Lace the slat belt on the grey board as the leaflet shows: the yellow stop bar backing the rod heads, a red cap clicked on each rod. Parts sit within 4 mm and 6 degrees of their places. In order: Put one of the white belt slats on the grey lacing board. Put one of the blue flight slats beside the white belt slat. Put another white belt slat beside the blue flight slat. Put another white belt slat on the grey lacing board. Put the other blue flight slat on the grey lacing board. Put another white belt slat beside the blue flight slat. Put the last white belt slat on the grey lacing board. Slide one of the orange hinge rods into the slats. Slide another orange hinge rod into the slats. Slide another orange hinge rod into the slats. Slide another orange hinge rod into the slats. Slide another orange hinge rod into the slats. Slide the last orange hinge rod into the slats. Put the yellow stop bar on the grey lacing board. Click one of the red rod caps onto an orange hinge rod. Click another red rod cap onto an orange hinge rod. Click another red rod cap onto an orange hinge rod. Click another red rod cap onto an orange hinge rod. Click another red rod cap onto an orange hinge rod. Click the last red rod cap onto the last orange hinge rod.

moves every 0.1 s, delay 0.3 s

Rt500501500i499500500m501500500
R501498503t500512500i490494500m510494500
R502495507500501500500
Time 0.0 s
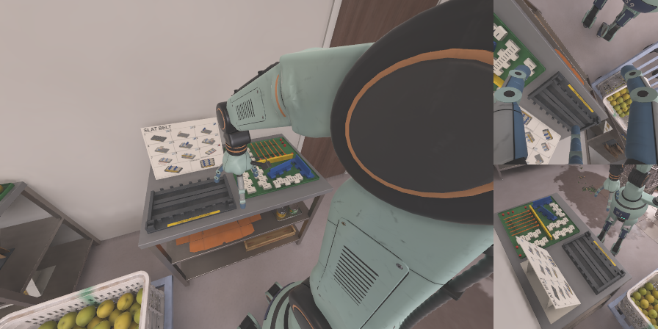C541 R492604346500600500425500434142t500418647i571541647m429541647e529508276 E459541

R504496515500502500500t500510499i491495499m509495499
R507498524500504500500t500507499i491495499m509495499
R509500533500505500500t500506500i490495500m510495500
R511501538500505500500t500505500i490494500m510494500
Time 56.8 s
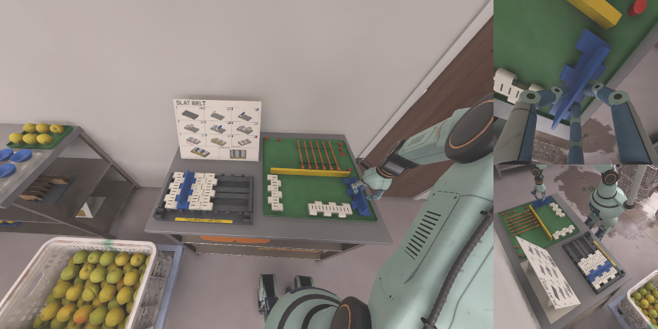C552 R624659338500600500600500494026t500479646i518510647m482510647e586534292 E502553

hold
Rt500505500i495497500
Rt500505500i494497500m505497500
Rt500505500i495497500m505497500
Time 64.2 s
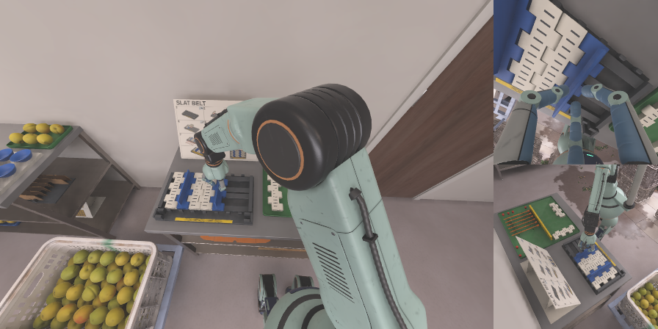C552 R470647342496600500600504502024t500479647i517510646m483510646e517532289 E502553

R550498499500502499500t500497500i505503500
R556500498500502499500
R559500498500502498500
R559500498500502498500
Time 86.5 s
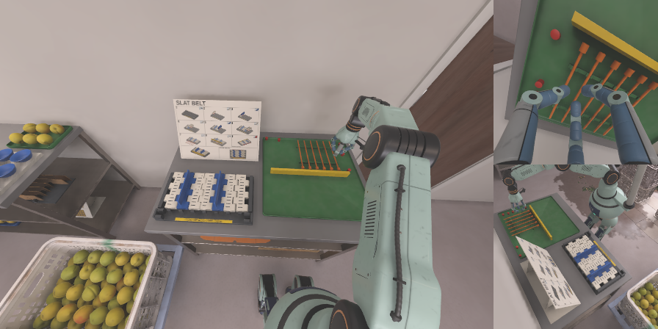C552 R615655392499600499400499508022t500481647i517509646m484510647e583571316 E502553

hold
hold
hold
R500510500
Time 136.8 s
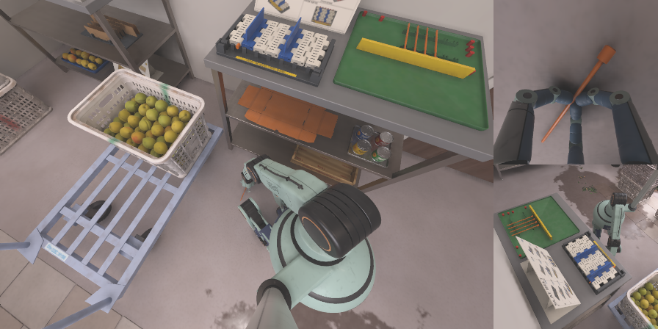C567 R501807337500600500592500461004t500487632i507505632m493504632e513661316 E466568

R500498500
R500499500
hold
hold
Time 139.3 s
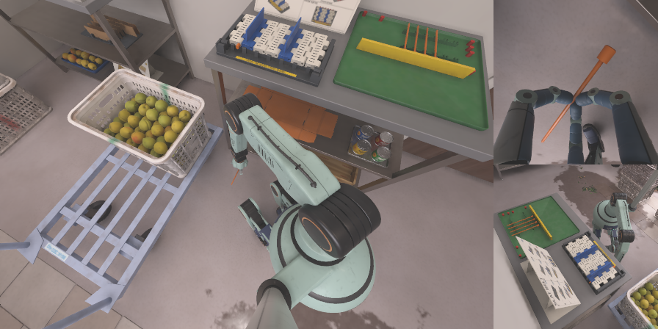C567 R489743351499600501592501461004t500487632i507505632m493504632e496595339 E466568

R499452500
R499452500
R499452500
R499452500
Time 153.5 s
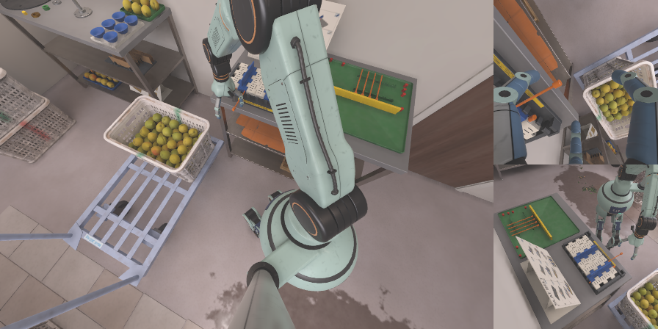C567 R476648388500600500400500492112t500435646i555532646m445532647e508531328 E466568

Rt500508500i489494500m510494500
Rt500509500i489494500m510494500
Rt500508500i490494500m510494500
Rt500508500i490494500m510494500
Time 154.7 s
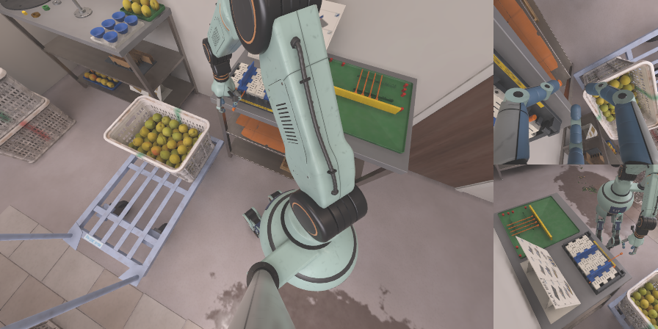C567 R476648388500600500400500492034t500469647i519511647m481511647e508531328 E466568

Rt500503498i492496497m508495497
Rt500502499i499499499m502499499
Rt500506499i497498499m504498499
Rt500506499i497498498m504498498
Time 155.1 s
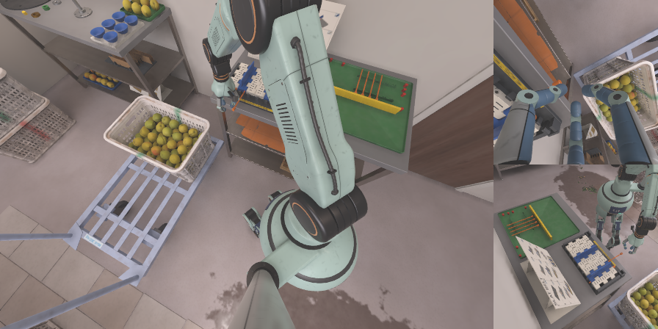C567 R476648388500600500400500492024t500475646i515509646m485509646e508531328 E466568

Ri496498498
Rt500498501i502501501m497502501
Rt500501500i500500501m499500500
R500501500t500498501i503502502m496502502
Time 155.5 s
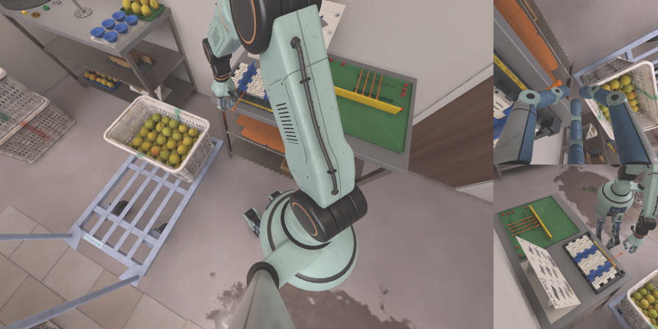C567 R476648388500600500400500492012t500482645i511506644m490506644e508531328 E466568

Rt500503499i498499499m502499499
R500501500t500500501i504502502m496503502
R500501500
R500502500
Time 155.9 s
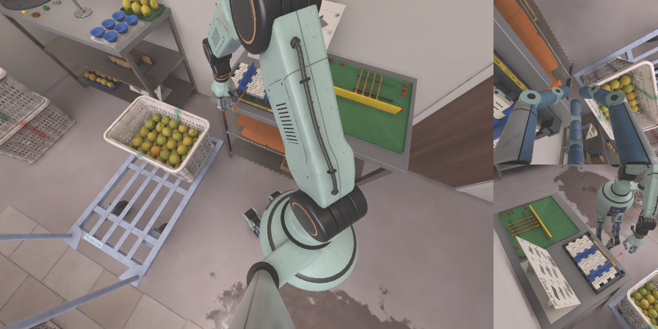C567 R476648388500600500400500492015t500482645i512507645m488507645e508532328 E466568

hold
R500501500i501501500m499500500
R501501500
R501502500
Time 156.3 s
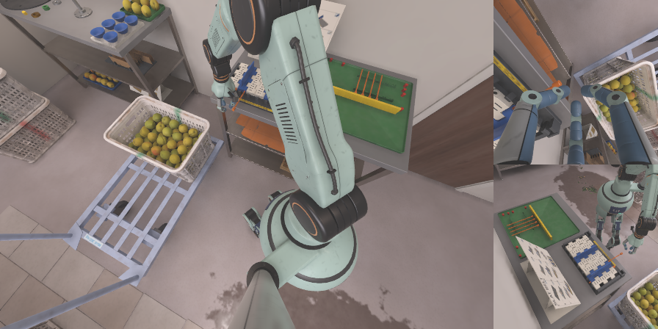C567 R476649388500600500400500492021t500481646i516509647m484510647e508532329 E466568

R500502500
R500502500
hold
R500501500
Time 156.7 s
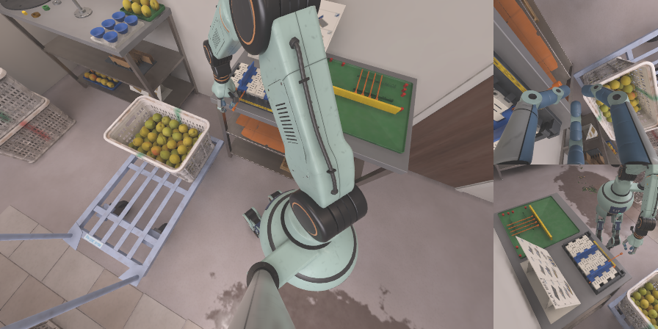C567 R476649388500600500400500492022t500481646i517510647m484509646e508532329 E466568

R500502500
hold
R500502501
hold
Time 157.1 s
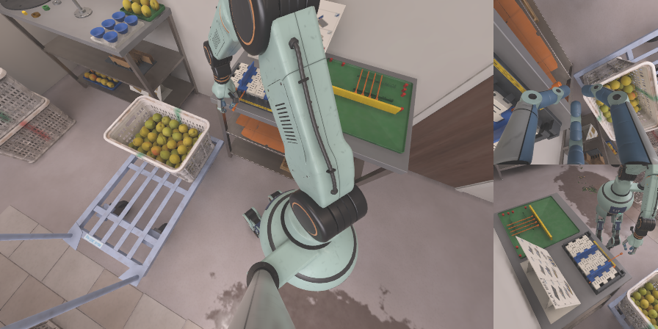C567 R476650388500600500400500492022t500481646i517510647m484509646e507532329 E466568

R500502500
hold
R500502500
R500502500
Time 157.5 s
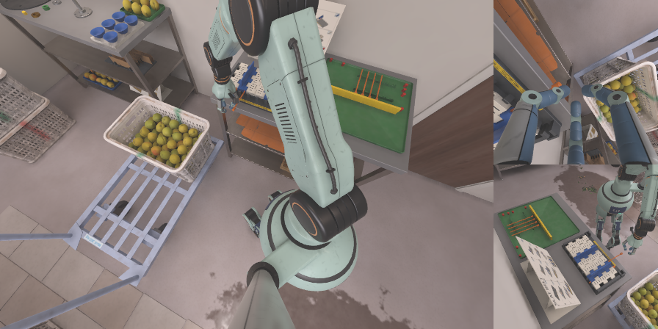C567 R476651388500600500400500492022t500481646i517510647m484509646e507533329 E466568

R500502500
hold
R500501500
R500502500
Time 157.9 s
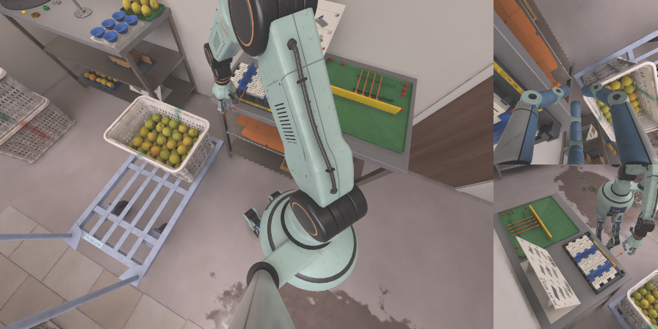C567 R476652388500600500400500492022t500481646i517510647m484509646e507533330 E466568

hold
R501501500
R501501500
R500502500
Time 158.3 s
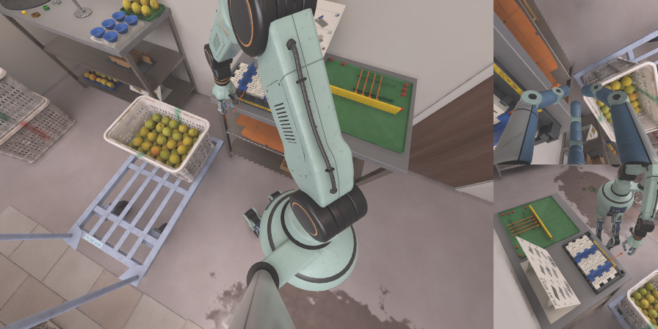C567 R476652388500600500400500492022t500481646i517510647m484509646e507534330 E466568

hold
R500501500
R500501500
hold
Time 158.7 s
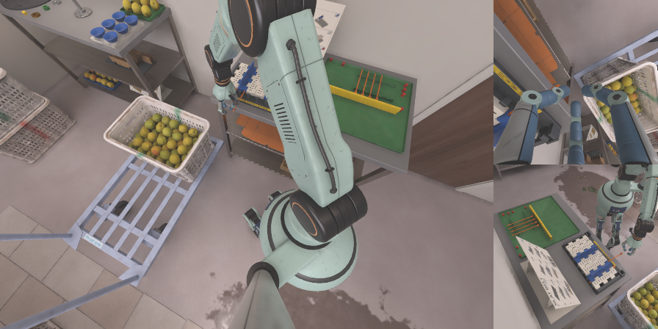C567 R476653388500600500400500492022t500481646i517510647m484509646e507534330 E466568

R500501501
hold
hold
hold
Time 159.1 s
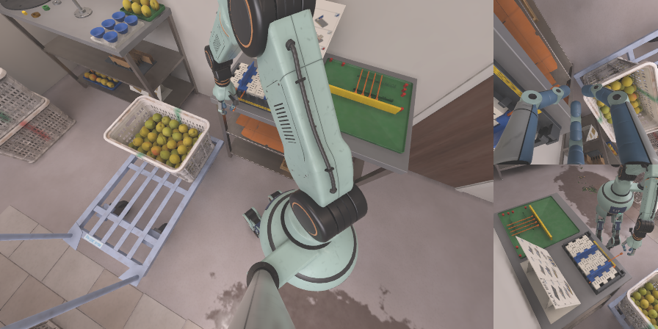C567 R476653388500600500400500492022t500481646i517510647m484509646e507534330 E466568

R500509500
R502517503
R506514513
R511505524
R514501530
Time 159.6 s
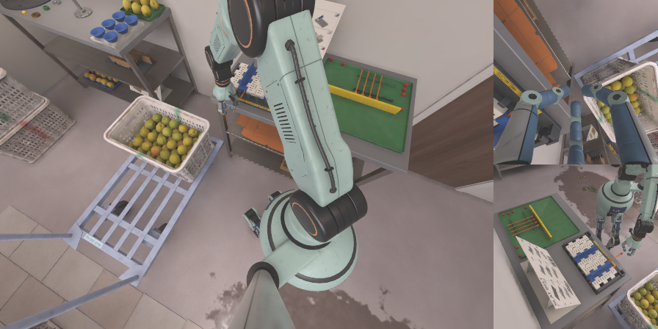C567 R476656388500600500400500491022t500481646i517510647m484509646e506536332 E466568

R515500531
R514501530500500500500
R514501530
R513500527
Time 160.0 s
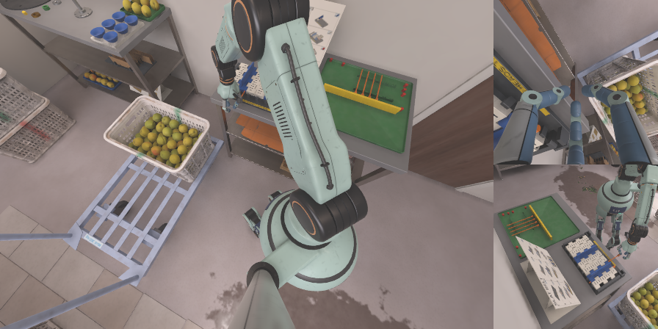C567 R481658399500600500400500492022t500481646i517510647m484509646e509542338 E466568

R511500523
R509500517
R506500512
R503501506
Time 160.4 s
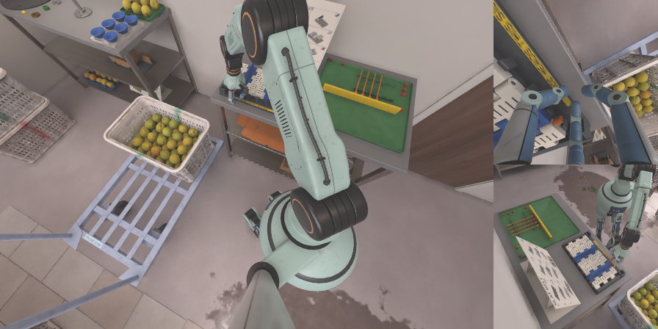C567 R487658411500600499400500492022t500481646i517510647m484509646e512549344 E466568

R500499502
R499494498
R498489496
R498487496
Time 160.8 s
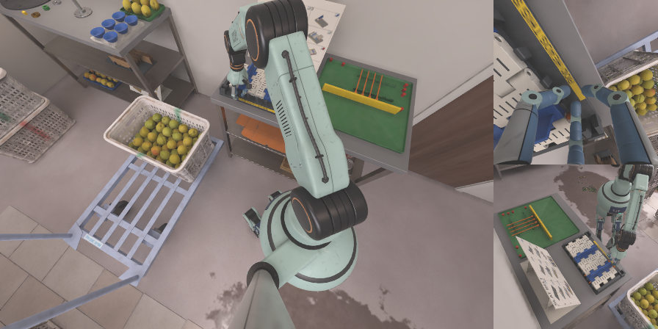C567 R489659416500600500400500492022t500481646i517510647m484509646e513551345 E466568

R499487497
R499491498
hold
hold
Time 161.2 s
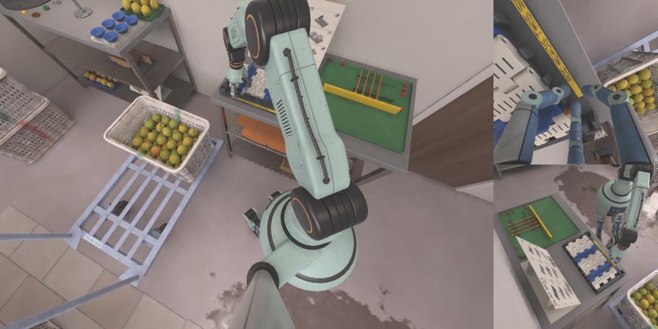C567 R488653414500600500400500492022t500481646i517510647m484509646e513547343 E466568

hold
R500492500
R500483500
R500476500
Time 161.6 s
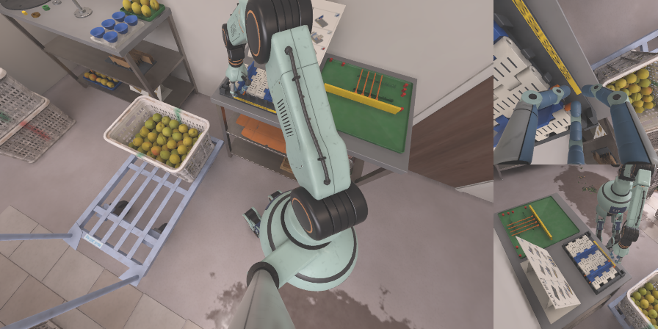C567 R488652414500600500400500492022t500481646i517510647m484509646e513547343 E466568

R500472501
R500474501
R500480500
R500489500
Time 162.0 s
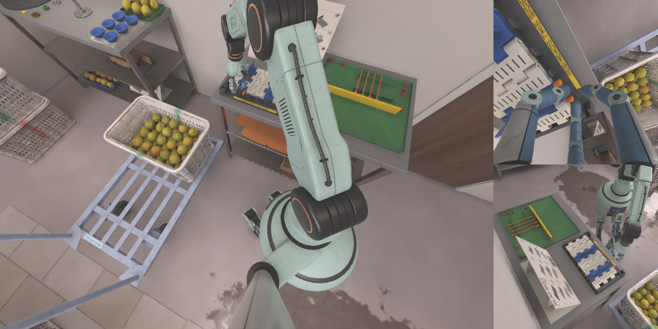C567 R488641414500600500400500492022t500481646i517510647m484509646e514542340 E466568

hold
hold
hold
hold
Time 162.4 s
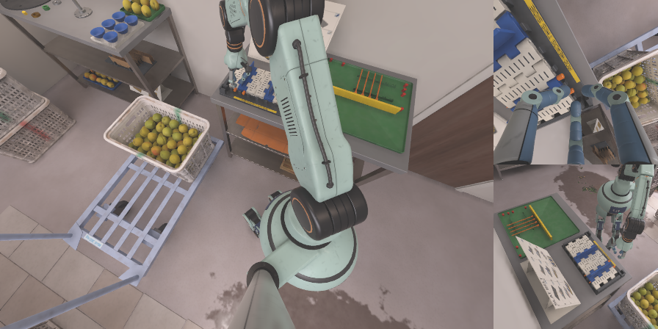C567 R488637414500600500400500492022t500481646i517510647m484509646e514540339 E466568

B500499498
B501498491
B503495482
B504492473
B505490464
B506488455
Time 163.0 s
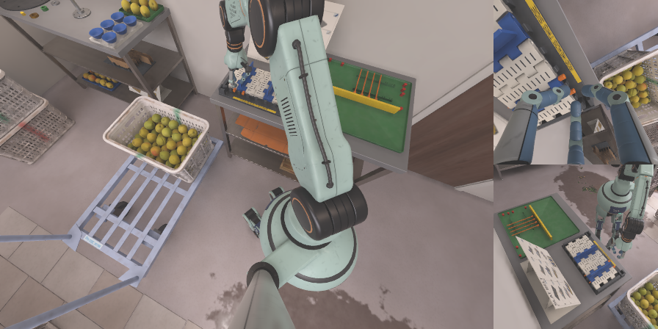C567 R488637414500600500400500492022t500481646i517510647m484509646e515540340 E466568

B507485447
B508483441
B509481435
B509480429
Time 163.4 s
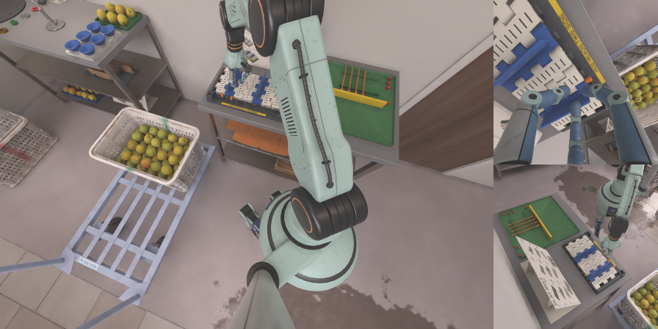C567 R488637414500600500400500492022t500481646i517510647m484509646e514540339 E466568

B509479425
B510478421
B510477419
B510477419
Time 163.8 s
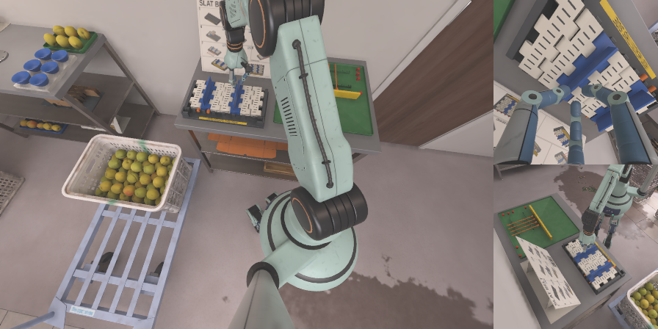C567 R488638414500600500400500492022t500481646i517510647m484509646e517540341 E466568

B510477419
B510477420
B509478424
B509479426
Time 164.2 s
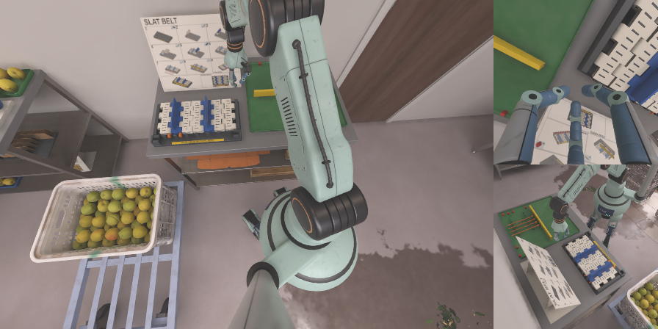C567 R488638414500600500400500492022t500481646i517510647m484509646e517540341 E466568

B509481430
B508483437
B507484444
B507486451
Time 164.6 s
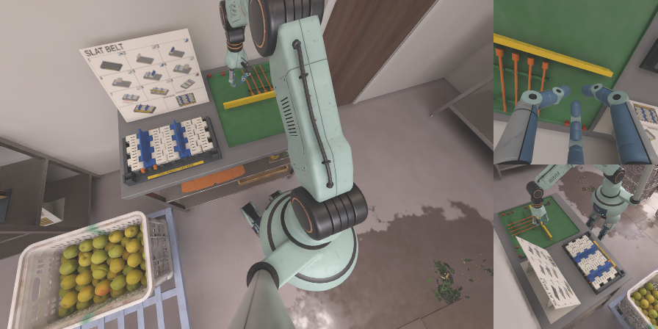C567 R488638414500600500400500492022t500481646i517510647m484509646e514540339 E466568

B506489459
B505491467
B503493477
B502496486
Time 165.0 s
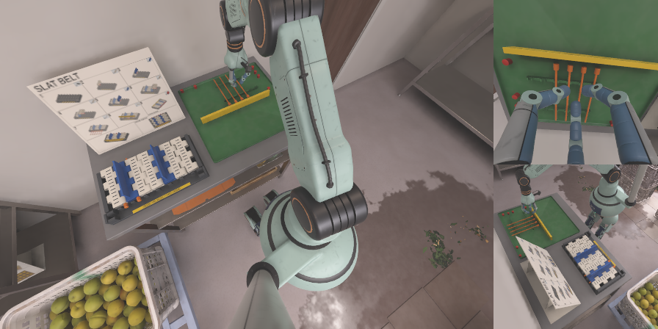C567 R488638414500600500400500492022t500481646i517510647m484509646e515540340 E466568

hold
hold
hold
hold
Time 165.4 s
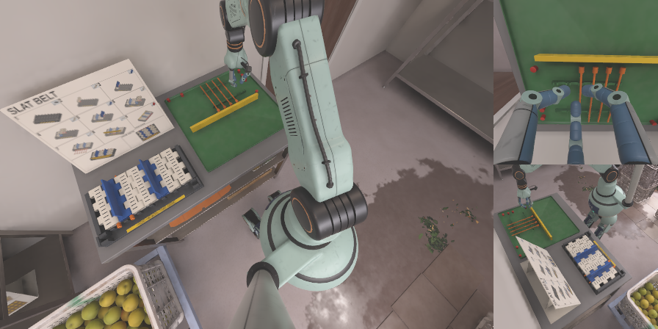C567 R488638414500600500400500492022t500481646i517510647m484509646e514540339 E466568

hold
R494497505500494500500
R487496510500486500500
R478503518500475500500
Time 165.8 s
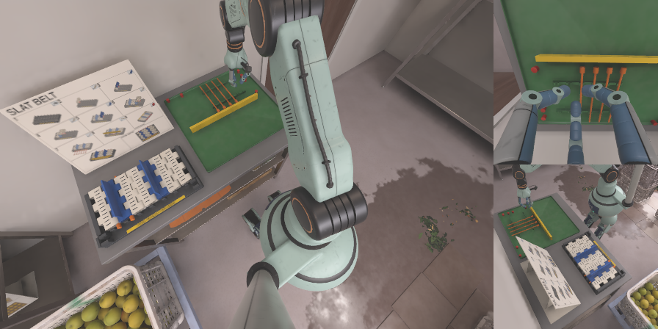C567 R488638414500600500400500492022t500481646i517510647m484509646e514540339 E466568

R472513523500468500500
R475527520500472500500
R484537513501482500500
R492533506501491501500
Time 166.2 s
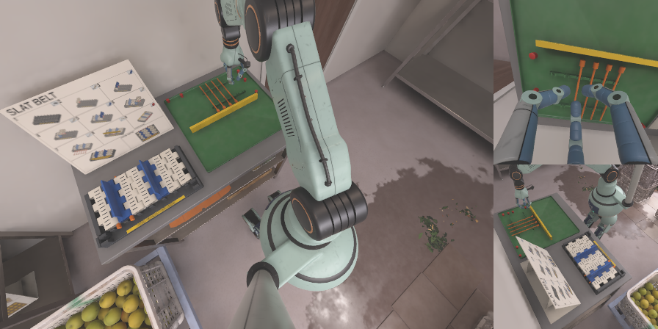C567 R481638420500600500406500465022t500481646i517510647m484509646e510551345 E466568

R497523501
R500513500
R501506500
hold
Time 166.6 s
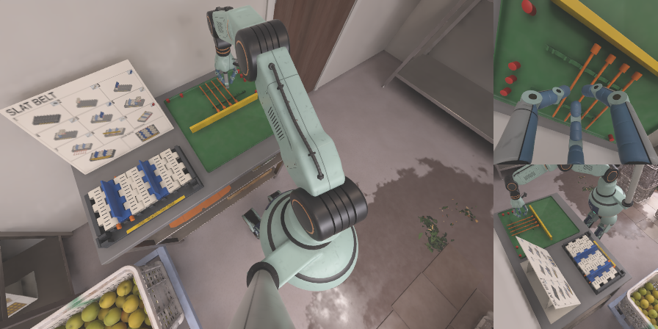C567 R475652425500600500418500443022t500481646i517510647m484509646e507563349 E466568

hold
hold
R499509499
R499519497500501499500
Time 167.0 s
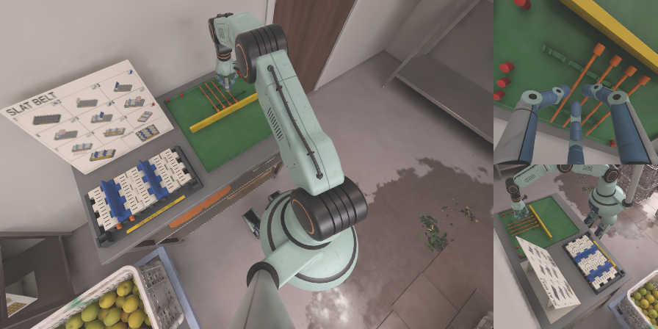C567 R475654425500600500417500444022t500481646i517510647m484509646e507564349 E466568

R499521498
R499516500
R500510500
hold
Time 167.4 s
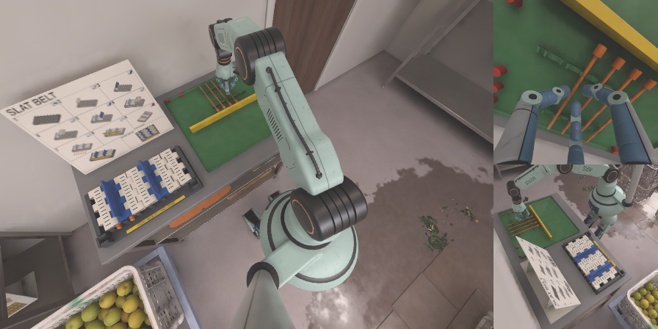C567 R475661424500600500417500444022t500481646i517510647m484509646e506567349 E466568

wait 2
Rt500504500i496497500m504498500
hold
Rt500504500i495497500m504498500
Rt500504500i495498500m504497500
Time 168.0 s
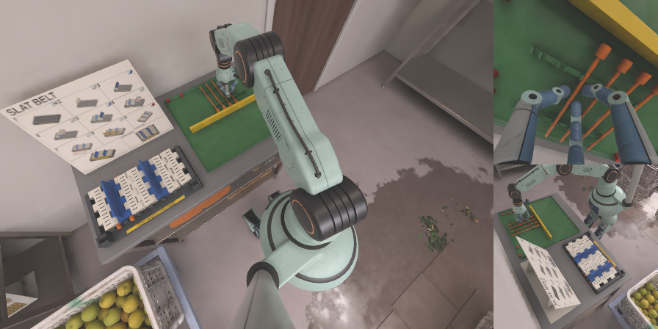C567 R475662424500600500417500444022t500481646i517510647m484509646e506568350 E466568

Rt500504500i495498500m504497500
Rt500504500i495497500m504497500
Rt500499500i499499500m505497500
Ri500499499m505497499
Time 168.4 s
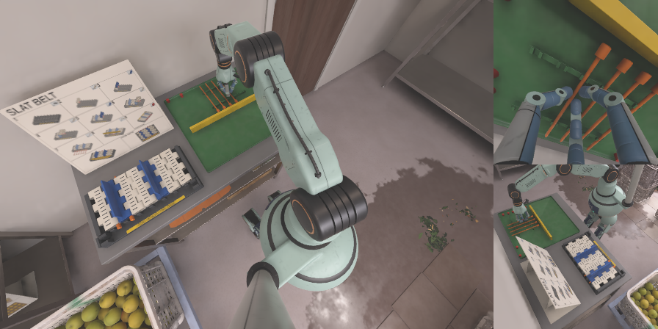C567 R475662424500600500417500444011t500487647i511507647m489507647e506568350 E466568

Rm506496499
Rt500505498i495496497m504497497
Rt500508497i491494496m507495495
Rt500511496i488493494m510493493
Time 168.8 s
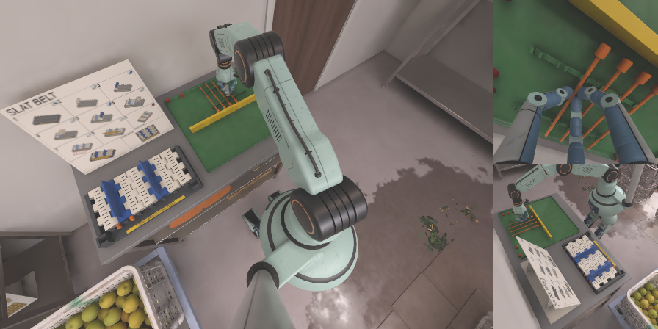C567 R475662424500600500417500444007t500485647i509506647m492505647e506568350 E466568

hold
hold
hold
R500494500t500512494i487492492m513492491
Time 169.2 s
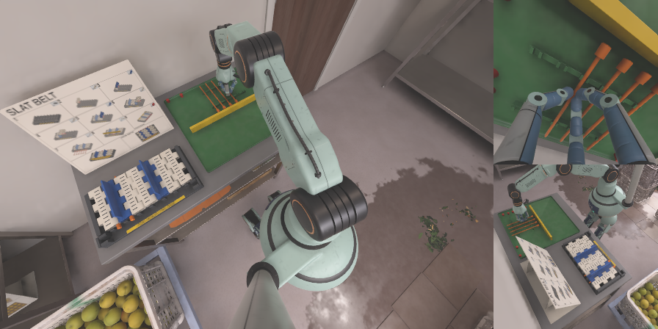C567 R475662424500600500417500444003t500487647i506505646m494505646e506568350 E466568

R500488500t500512493i486491491m513491490
R500486500
R500488500
R500492500t500512494m513491491
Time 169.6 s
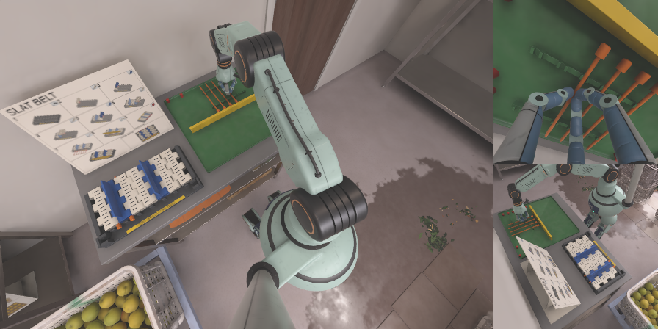C567 R475660424500600500417500444002t500488647i506504646m494504646e506566349 E466568

R500496500
R500498500
hold
hold
